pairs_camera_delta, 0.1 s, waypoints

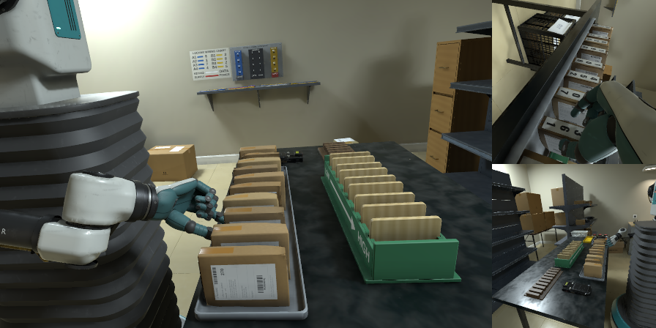R -48 116 573, 89 45 8, 8 -32 94, 22, tips 15 21 124, 15 72 125, 6 43 75, -10 40 66, -22 39 60. Base. Camera 1093, -9 -95 -31

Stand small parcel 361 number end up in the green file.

position x=+10 y=+3 z=+0 rotation rx=-0.4 ry=-0.2 rz=-0.1 thumb thumb_x=-1 thumb_y=+1 thumb_z=+0 index index_x=+0 index_y=+0 index_z=+1 middle middle_x=+0 middle_y=+0 middle_z=+0 ring ring_x=+0 ring_y=-1 ring_z=-1 little little_x=+0 little_y=+0 little_z=+0 | base forward=+0 left=+0 turn_left=+0.0
